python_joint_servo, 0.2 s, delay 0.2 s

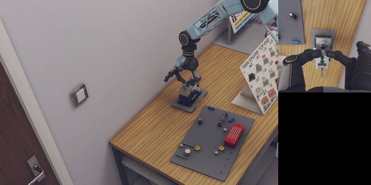R joints 10 45 8 92 5 42 -18, 801 -10 144, 4 16 -99, 99 16 7, 11, tips 0 -21 158, 30 106 171, 0 13 160, -30 106 170. Torso joints 557. Camera -174 1180 1424, 58 -50 -65, -73 -66 -14
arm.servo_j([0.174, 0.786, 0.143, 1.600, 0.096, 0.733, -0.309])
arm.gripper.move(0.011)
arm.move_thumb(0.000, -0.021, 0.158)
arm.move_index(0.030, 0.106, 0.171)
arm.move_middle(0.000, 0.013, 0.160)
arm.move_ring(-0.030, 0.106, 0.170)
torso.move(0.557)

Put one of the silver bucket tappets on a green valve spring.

arm.servo_j([0.175, 0.800, 0.143, 1.598, 0.095, 0.721, -0.312])
arm.gripper.move(0.000)
arm.move_thumb(0.000, -0.019, 0.157)
arm.move_middle(0.000, 0.009, 0.158)
